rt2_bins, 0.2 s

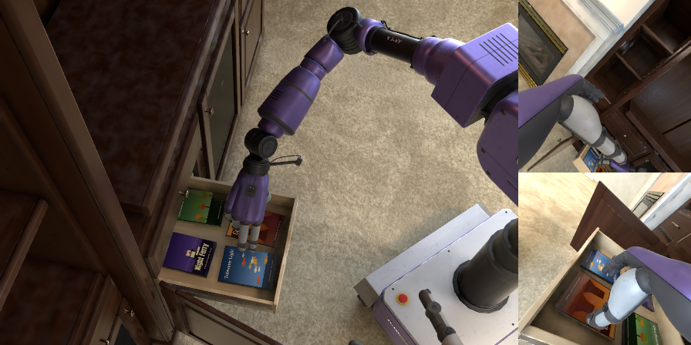R 622 -585 52, 3 2 -100, 75 67 4, 137, tips 27 2 218, 41 165 220, 11 165 219, -17 70 114, -37 69 103. L 654 10 657, 2 -98 -17, -100 -2 4, 168, tips 26 18 216, 37 -182 218, 7 -183 219, -22 -184 213, -49 -181 180. Camera 1098 128 1872, -29 -42 -86, -84 54 1

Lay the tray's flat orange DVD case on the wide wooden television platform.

0 121 122 128 127 129 130 44 127 120 127 128 132 127 128 131 128 128 128 131 128 128 131 128 128 128 128 128 128 0 128 128 128 128 128 128 128 128 128 128 128 128 128 128 128
